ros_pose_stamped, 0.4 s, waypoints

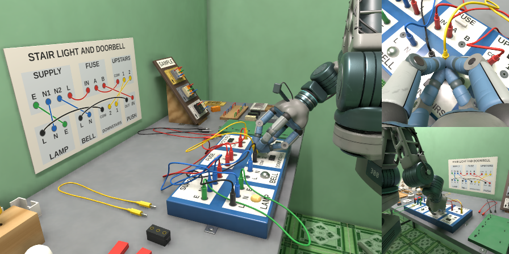R 334 -240 74, 75 7 -65, -39 -75 -54, 2, tips 0 -12 158, 13 0 159, 0 9 157, -9 0 157. Base. Camera 651 449 396, -16 -93 -33, -98 18 -5
pose: {position: {x: 0.3342, y: -0.2403, z: 0.0738}, orientation: {x: -0.855, y: 0.309, z: -0.377, w: 0.177}}
gripper: {position: 0.0022}
thumb: {thumb_x: 0.0000, thumb_y: -0.0118, thumb_z: 0.1583}
index: {index_x: 0.0133, index_y: 0.0000, index_z: 0.1594}
middle: {middle_x: 0.0000, middle_y: 0.0094, middle_z: 0.1571}
ring: {ring_x: -0.0090, ring_y: 0.0000, ring_z: 0.1574}
base: {forward: 0.0000, left: 0.0000, turn_left: 0.000}

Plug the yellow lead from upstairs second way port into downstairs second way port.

pose: {position: {x: 0.3260, y: -0.2430, z: 0.0734}, orientation: {x: -0.856, y: 0.310, z: -0.375, w: 0.177}}
gripper: {position: 0.0000}
thumb: {thumb_x: 0.0000, thumb_y: 0.0040, thumb_z: 0.1495}
index: {index_x: -0.0105, index_y: 0.0000, index_z: 0.1453}
middle: {middle_x: 0.0000, middle_y: -0.0094, middle_z: 0.1455}
ring: {ring_x: 0.0095, ring_y: 0.0000, ring_z: 0.1459}
base: {forward: 0.0001, left: 0.0000, turn_left: 0.001}
